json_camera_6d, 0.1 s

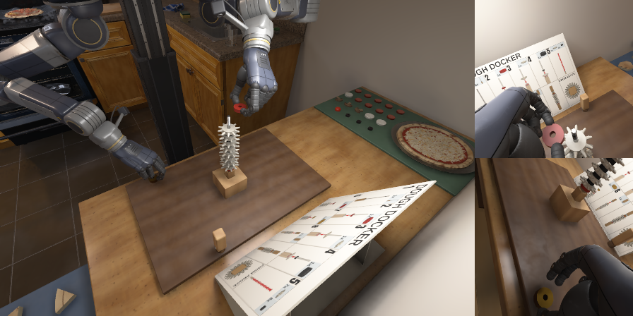R -277 50 688, -2 69 72, 98 17 -13, 39, tips 15 20 125, 24 73 125, 6 73 125, -10 40 66, -21 39 60. L 4 -110 504, -38 75 54, -42 -66 62, 15, tips 17 -25 106, 18 -64 107, 6 -45 66, -10 -42 58, -21 -41 53. Base. Camera 584, 2 -69 -72
{"right": {"position": [-0.277, 0.050, 0.688], "rotation": [0.211, -0.706, 0.676, 0.977, 0.165, -0.133], "gripper": 0.039, "thumb": [0.015, 0.020, 0.125], "index": [0.024, 0.073, 0.125], "middle": [0.006, 0.073, 0.125], "ring": [-0.010, 0.040, 0.066], "little": [-0.021, 0.039, 0.060]}, "left": {"position": [0.004, -0.110, 0.504], "rotation": [-0.823, -0.009, -0.569, -0.422, -0.661, 0.620], "gripper": 0.015, "thumb": [0.017, -0.025, 0.106], "index": [0.018, -0.064, 0.107], "middle": [0.006, -0.045, 0.066], "ring": [-0.010, -0.042, 0.058], "little": [-0.021, -0.041, 0.053]}, "base": [0.000, 0.000, 0.000]}

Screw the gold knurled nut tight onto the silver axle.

{"right": {"position": [-0.277, 0.050, 0.689], "rotation": [0.212, -0.706, 0.676, 0.977, 0.165, -0.133], "gripper": 0.039, "thumb": [0.015, 0.019, 0.125], "index": [0.024, 0.073, 0.125], "middle": [0.006, 0.074, 0.125], "ring": [-0.010, 0.040, 0.066], "little": [-0.021, 0.039, 0.060]}, "left": {"position": [0.002, -0.109, 0.504], "rotation": [-0.820, -0.014, -0.572, -0.422, -0.661, 0.621], "gripper": 0.012, "thumb": [0.017, -0.026, 0.106], "index": [0.019, -0.061, 0.106], "middle": [0.006, -0.045, 0.066], "ring": [-0.010, -0.041, 0.059], "little": [-0.021, -0.041, 0.053]}, "base": [0.000, 0.000, 0.000]}
